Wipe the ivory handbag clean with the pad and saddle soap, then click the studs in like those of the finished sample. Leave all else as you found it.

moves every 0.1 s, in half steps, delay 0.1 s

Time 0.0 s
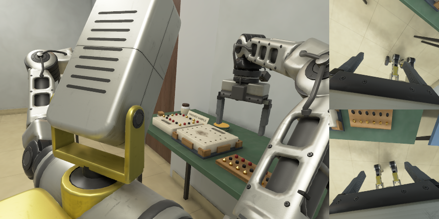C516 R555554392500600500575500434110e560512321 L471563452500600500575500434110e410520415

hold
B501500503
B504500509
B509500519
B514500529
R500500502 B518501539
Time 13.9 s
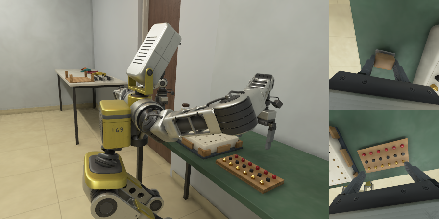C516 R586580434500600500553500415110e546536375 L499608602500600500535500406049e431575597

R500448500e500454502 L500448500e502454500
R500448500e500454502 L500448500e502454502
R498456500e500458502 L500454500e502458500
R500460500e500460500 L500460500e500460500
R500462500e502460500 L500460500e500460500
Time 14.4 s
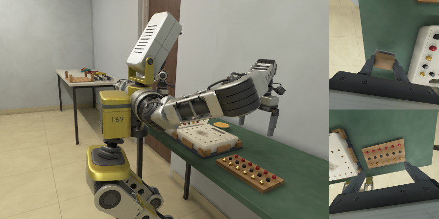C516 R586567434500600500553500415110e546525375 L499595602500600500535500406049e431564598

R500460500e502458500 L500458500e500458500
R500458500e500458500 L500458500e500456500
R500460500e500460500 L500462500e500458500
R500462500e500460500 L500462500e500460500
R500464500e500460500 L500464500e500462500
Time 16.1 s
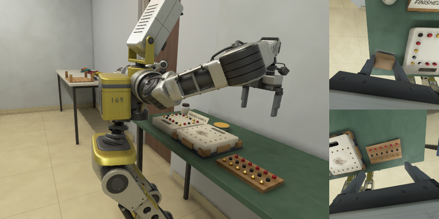C516 R586552434500600500553500415110e546509375 L499581602500600500536500407049e431548598

L507508495500496500500e506510501
L511508494500496500500e512512502
L514510492500496500500e514510502
L516510493500494500500e511504504
L516510491e513504504
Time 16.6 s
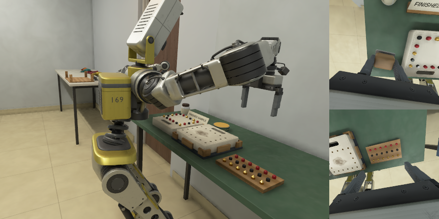C516 R586552434500600500553500415110e546509375 L502583600500600500539500408049e434550598

L518510489500496500500e515502505
L520508489498496498500e515498505
L520508489e517496505
L518508489500498500500e517502505
L520506489e524512504
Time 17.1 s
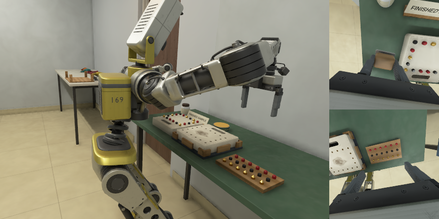C516 R586552434500600500553500415110e546509375 L507586597500600500542500409049e438550600

L522506488500498500500e528524503
L527504485e534530502
L532504479e542534501
L539504476e551530501
L543502473e555522502
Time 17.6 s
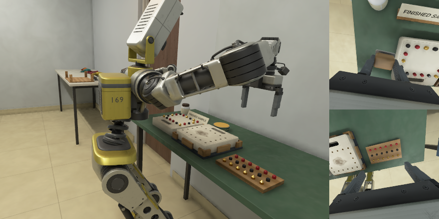C516 R586552434500600500553500415110e546509375 L514587593500600500543500410049e448557600

L546496472e557510502
L546494470500502498500e552500503
L546492472e546490504
L543488475498502500500e546482504
L538486478498502500500e542476503
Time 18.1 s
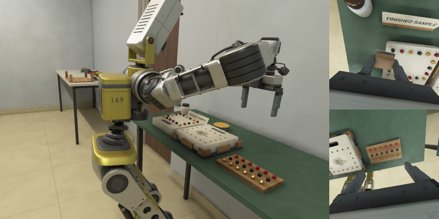C516 R586552434500600500553500415110e546509375 L526586586500600500542500409049e462557601

L534486480e534472504
L531484483e530470503
L529482485e528468503
L524484488e524468502
L520484491e520468502
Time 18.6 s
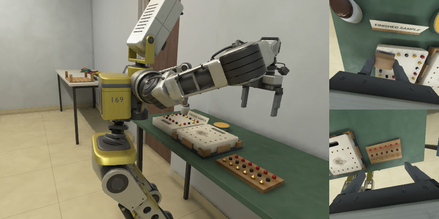C516 R586552434500600500553500415110e546509375 L535582581500600500541500409049e470549602

L517484495e516472501
L515486497e512476500
L513488498500498500500e508476501
L510488500e510478500
L506490501500498500500e504482501
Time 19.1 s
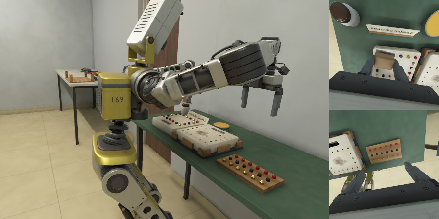C516 R586552434500600500553500415110e546510375 L539578580500600500542500409049e473543602

L504492501
L502496500
hold
hold
hold
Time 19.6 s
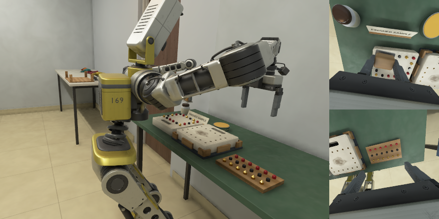C516 R586552434500600500553500415110e546509375 L540577580500600500543500410049e474541602

L516502493500496500500
L534506482
L561510468500496500500
L578514459500494500500
L576514461502494500500
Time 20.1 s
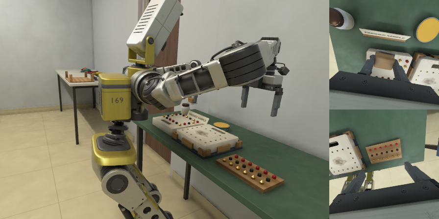C516 R586552434500600500553500415110e546509375 L551579574499600500546500411049e486542598

L562510468502494498500
L554508473
L552510473
L552510471500498500500e548494470
L554508473500496500500
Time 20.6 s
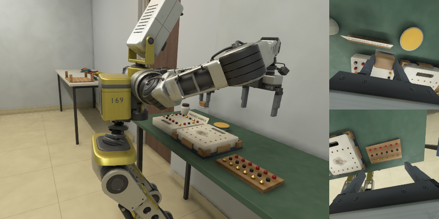C516 R586552434500600500553500415110e546509375 L566581566499600500549501413049e501543591

L554508473
L556512471
L572516462500498498500
L585524454500496498500
L570544462500496498500
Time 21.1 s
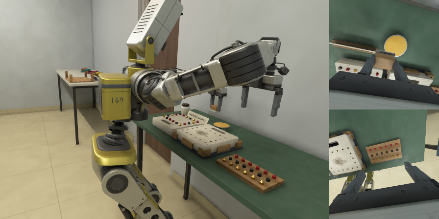C516 R586552434500600500553500415110e546509375 L584585557499600500551501414049e516542577

L543560477500496498500
L518560491
L507546497
L500526500
hold
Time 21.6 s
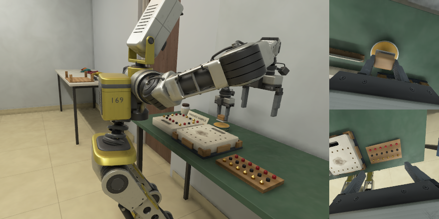C516 R586552434500600500553500415110e546509375 L590598554500600500553500415049e520548571

L500500502
hold
L500500500
L500510498
L500520498
L500526498
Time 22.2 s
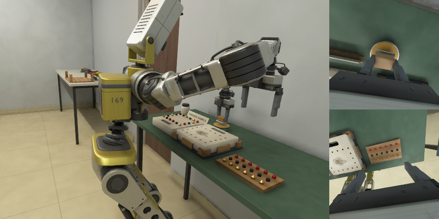C516 R586552434500600500553500415110e546509375 L590600554500600501553500415049e520549571

L502524500
L503518505
L505510507
L498512510
L488512508e489500516
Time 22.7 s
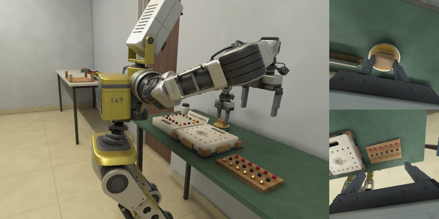C516 R586552434500600500553500415110e546509375 L591603554500600500553500415049e520550570

L484512501
L486512489
L497512481
L509512481
L518512491
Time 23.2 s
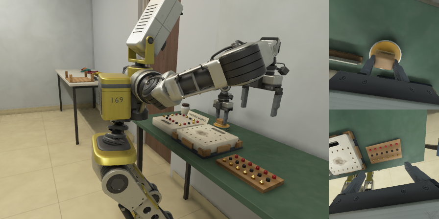C516 R585552434500600500553500415110e546509375 L589603552500600501553500415049e520549571

L519512505
R502500500 L511512516
L500512522
L488512520
L480512511
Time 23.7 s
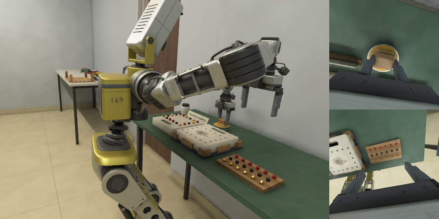C516 R586552434500600500553500415110e546509375 L591603554500600501553500415049e520549570

L480512497
L484512487
L490512488
hold
hold
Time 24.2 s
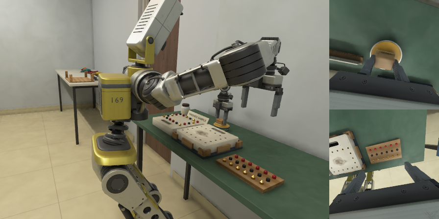C516 R586552434500600500553500415110e546509375 L588603553501600501553500415049e518550572

L496496497
L495476495
L490448486
L477436471
L455454447e486486520
L434482423e484500520
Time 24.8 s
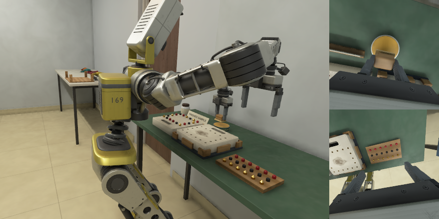C516 R586552434500600500553500415110e546509375 L584593549501600501553500415049e517546575

L424498411500500502500e487508514
L423502409
L422502411
L424502411
L428500414e510498488
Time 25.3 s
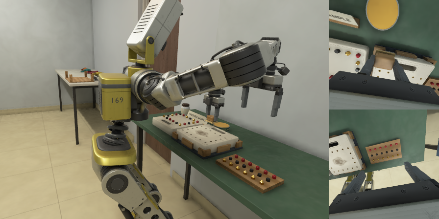C516 R586552434500600500553500415110e546509375 L565592526501600501553500415049e515550576

L435502421e515486484
L453510443e513496484
L471522466e506508491
L488530486
L497528495
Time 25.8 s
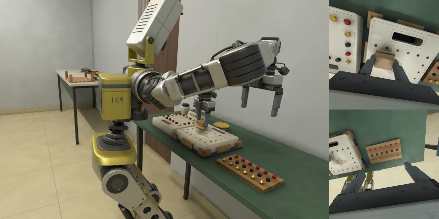C516 R586552434500600500553500415110e546509375 L552595511500600500553500415049e518549573

L500520500
hold
hold
L509510485
L520508469
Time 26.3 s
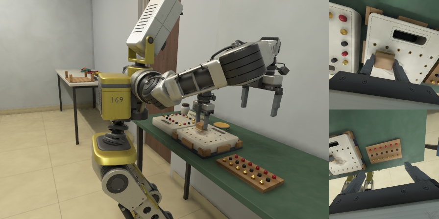C516 R586552434500600500553500415110e546509375 L553596509500600500553500415049e518550572

L531508451
L537508442
L534508445
L523508459
L500508488
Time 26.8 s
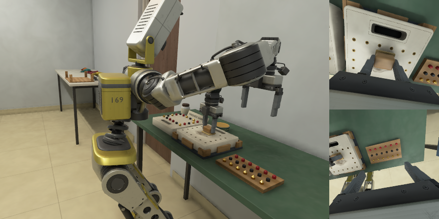C516 R586552434500600500553500415110e546509375 L560596497500600500553500415049e526550560

L477508516
L462508544
L457506561
L463506558
L475508540
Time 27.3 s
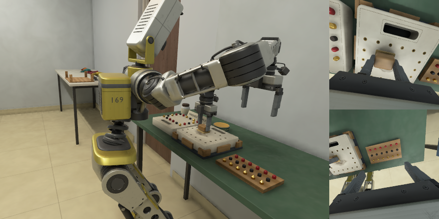C516 R586552434500600500553500415110e546509375 L552596507500600500553500415049e519551570

L491508503
L506508467e519496473
L526508435
L542508422
L543508430
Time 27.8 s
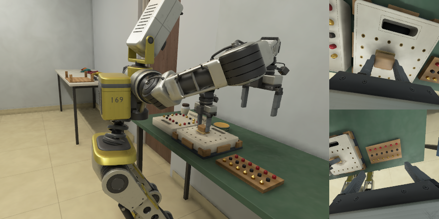C516 R586552434500600500553500415110e546509375 L555596497500600500553500415049e525550562

L529508450
L500508486
L472508521
L453508557
L448508578
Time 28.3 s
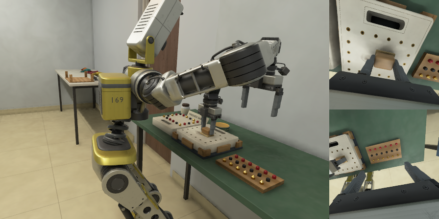C516 R586552434500600500553500415110e546509375 L554596496500600500553500415049e525551562

L455508573
L467508551
L486508508
L508508465e519498473
L533508429
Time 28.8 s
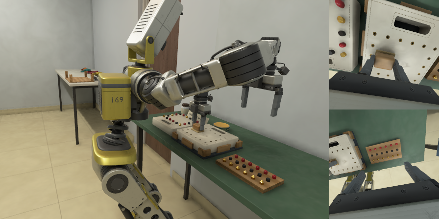C516 R586552434500600500553500415110e546509375 L548596503500600500553500415049e520551569

L548508413
L547508421
L532508445
L502508486
L471508523
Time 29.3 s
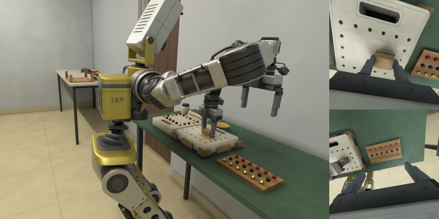C516 R586552434500600500553500415110e546509375 L556596488500600501553500415049e528550554

L450508562
L442508585
L451508581e455500579
L464508555e466498555
L486508510
